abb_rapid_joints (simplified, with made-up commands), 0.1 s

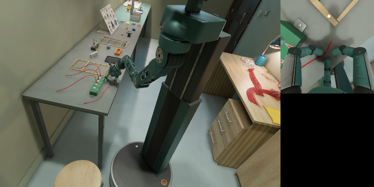R joints 104 30 65 41 -76 102, 29 -523 805, 0 -15 -99, -85 52 -8, 26, tips 0 -21 137, 18 11 137, -18 11 136. Torso joints 683. Base. Camera 619 427 1620, -54 -56 -62, -79 58 16
MoveAbsJ [103.9,30.1,64.9,41.2,-76.1,101.6], v10, fine, tool0;
g_MoveTo 25.9;
Set_thumb [0.0,-21.4,136.6];
Set_index [18.4,10.6,136.6];
Set_middle [-18.3,10.6,136.4];
Set_torso [682.9];
Set_base [0.0,0.0,0.0];

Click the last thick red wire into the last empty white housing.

MoveAbsJ [104.0,30.0,67.5,40.9,-78.0,103.2], v150, fine, tool0;
g_MoveTo 26.5;
Set_thumb [0.0,-21.0,136.6];
Set_index [17.6,10.0,136.2];
Set_middle [-18.3,10.8,135.9];
Set_base [-0.2,0.0,0.0];
